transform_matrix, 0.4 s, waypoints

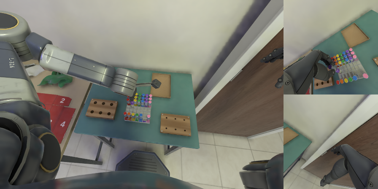R 451 -421 1210, 0 0 -100, 100 0 0, 96, tips 15 -12 123, 21 106 124, 4 106 125, -13 107 122, -28 104 102. L 384 89 1037, -16 0 -99, -97 -20 16, 8, tips 15 -36 124, 24 -60 125, 6 -60 125, -10 -42 56, -22 -42 51. Base. Head 7 59. Camera 101 7 1546, 51 6 -86, 12 -99 0
right matrix: 0.000 1.000 -0.002 0.451 1.000 0.000 0.001 -0.421 0.001 -0.002 -1.000 1.210; gripper: 0.096; thumb: 0.015 -0.012 0.123; index: 0.021 0.106 0.124; middle: 0.004 0.106 0.125; ring: -0.013 0.107 0.122; little: -0.028 0.104 0.102
left matrix: 0.192 -0.968 -0.161 0.384 -0.981 -0.195 0.004 0.089 -0.035 0.157 -0.987 1.037; gripper: 0.008; thumb: 0.015 -0.036 0.124; index: 0.024 -0.060 0.125; middle: 0.006 -0.060 0.125; ring: -0.010 -0.042 0.056; little: -0.022 -0.042 0.051
base: 0.000 0.000 0.000
head: 0.118 1.028

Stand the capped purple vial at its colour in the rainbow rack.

right matrix: 0.000 1.000 -0.001 0.452 1.000 0.000 0.001 -0.421 0.001 -0.001 -1.000 1.210
left matrix: 0.000 -0.978 -0.211 0.379 -1.000 0.000 0.001 0.021 -0.001 0.211 -0.978 1.038; gripper: 0.000; thumb: 0.017 -0.054 0.117; index: 0.022 -0.049 0.122; middle: 0.006 -0.051 0.121
